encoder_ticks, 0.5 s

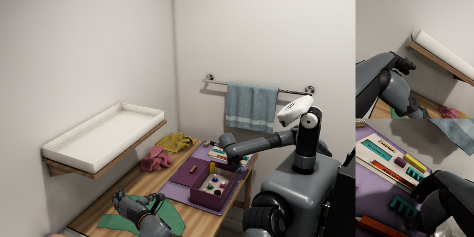R joints 41 69 -54 119 48 -112 138, 510 -337 40, -1 0 -100, 8 -100 0, 40, tips 16 19 123, 26 76 125, 6 75 124, -13 40 67. L joints -28 48 46 124 -83 43 -133, 457 359 311, 57 -77 -28, -81 -57 -10, 96, tips 17 13 122, 29 -106 123, 6 -107 125, -18 -107 121. Torso joints 558. Base. Camera -204 837 974, 62 -65 -43, -74 -67 -4
2509,2836,1433,3400,2596,769,3613,40,16,19,123,26,76,125,6,75,124,-13,40,67,1728,2597,2571,3457,1107,2538,534,96,17,13,122,29,-106,123,6,-107,125,-18,-107,121,558,0,0,2048

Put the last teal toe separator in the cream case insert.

2503,2832,1413,3390,2582,796,3623,35,16,23,123,26,72,125,6,72,124,-13,40,67,1728,2597,2571,3457,1107,2538,534,96,17,13,122,29,-106,124,6,-107,125,-18,-107,121,558,0,0,2048
